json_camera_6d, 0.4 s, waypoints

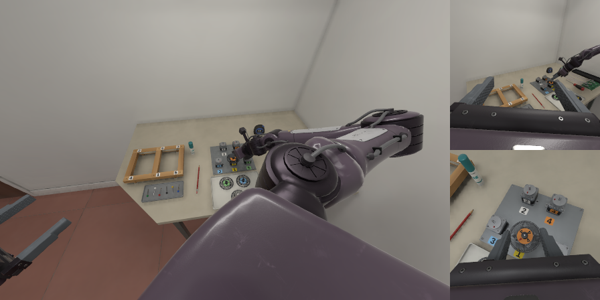R 57 15 800, -38 15 91, 80 -45 41, 52. L -393 135 324, 39 -63 67, 92 34 -22, 110. Camera 715, 0 -67 -74
{"right": {"position": [0.057, 0.015, 0.800], "rotation": [-0.470, -0.881, -0.051, 0.795, -0.448, 0.408], "gripper": 0.052}, "left": {"position": [-0.393, 0.135, 0.324], "rotation": [0.088, -0.703, -0.705, 0.916, 0.336, -0.221], "gripper": 0.110}}

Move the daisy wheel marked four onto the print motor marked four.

{"right": {"position": [0.049, 0.034, 0.832], "rotation": [-0.470, -0.881, -0.052, 0.796, -0.448, 0.408], "gripper": 0.026}, "left": {"position": [-0.393, 0.135, 0.324], "rotation": [0.089, -0.702, -0.706, 0.916, 0.337, -0.220], "gripper": 0.110}}
